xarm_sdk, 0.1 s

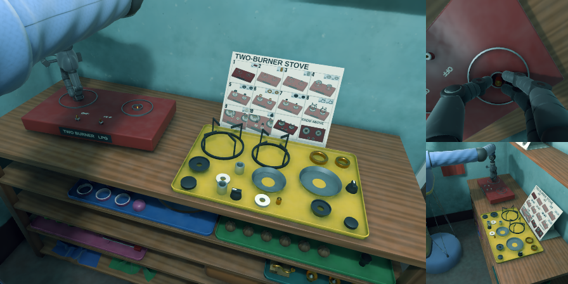R 800 258 106, 0 -1 -100, 57 82 -1, 18, tips 0 -21 177, 15 19 178, -15 20 178. Base. Camera 13 -562 677, 75 24 -61, 33 -94 5
arm.set_servo_cartesian([799.7, 258.0, 105.8, -179.7, 0.1, 145.2])
arm.set_gripper_position(101)
arm.move_thumb(0.0, -20.9, 176.7)
arm.move_index(15.2, 19.5, 177.9)
arm.move_middle(-15.2, 19.8, 178.0)
base.move(0.0, 0.0, 0.0)

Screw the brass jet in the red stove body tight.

arm.set_servo_cartesian([801.7, 257.0, 106.2, -179.6, -0.3, 170.0])
arm.move_thumb(0.0, -20.7, 176.7)
arm.move_index(15.2, 19.3, 178.1)
arm.move_middle(-15.2, 20.1, 177.9)
